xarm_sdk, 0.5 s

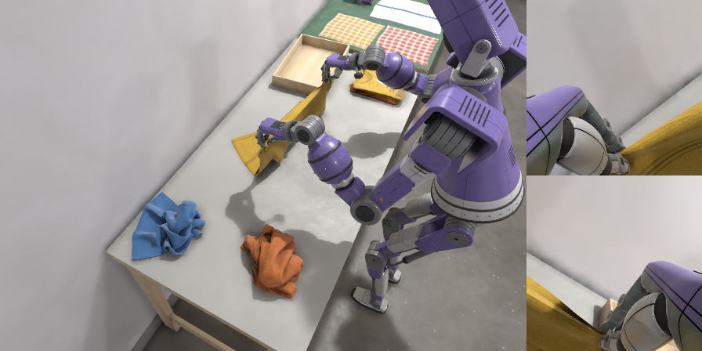R 535 -189 186, 33 -1 -94, 94 -2 33, 0, tips 15 36 125, 21 51 126, 5 50 125, -12 47 122. L 547 225 186, 33 -1 -95, -94 3 -33, 0, tips 16 -37 125, 22 -52 126, 7 -53 126, -13 -47 122. Base. Camera 68 967 1091, 35 -52 -78, -83 -55 0
right.set_servo_cartesian([535.3, -189.4, 186.1, 160.7, 0.2, 88.6])
right.set_gripper_position(0)
right.move_thumb(15.4, 36.3, 124.6)
right.move_index(21.1, 50.8, 125.8)
right.move_middle(5.2, 49.9, 125.1)
right.move_ring(-12.5, 47.0, 122.0)
left.set_servo_cartesian([546.7, 224.9, 186.2, -160.9, 0.0, -91.6])
left.set_gripper_position(0)
left.move_thumb(16.4, -37.1, 125.3)
left.move_index(21.8, -51.7, 126.1)
left.move_middle(7.0, -52.6, 126.1)
left.move_ring(-12.5, -46.9, 122.1)
base.move(0.0, 0.0, 0.0)

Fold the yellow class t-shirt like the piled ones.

right.set_servo_cartesian([548.6, -189.9, 192.9, 159.8, 0.2, 88.5])
right.move_thumb(22.2, 81.2, 97.1)
right.move_index(18.2, 23.4, 110.5)
right.move_middle(5.0, 37.0, 117.4)
right.move_ring(-12.5, 46.9, 122.0)
left.set_servo_cartesian([559.7, 224.3, 192.5, -160.2, -0.1, -91.6])
left.move_thumb(22.4, -85.0, 95.7)
left.move_index(17.4, -22.0, 109.8)
left.move_middle(4.7, -37.1, 116.9)
left.move_ring(-12.5, -46.5, 121.9)
base.move(-0.1, 0.2, 0.0)
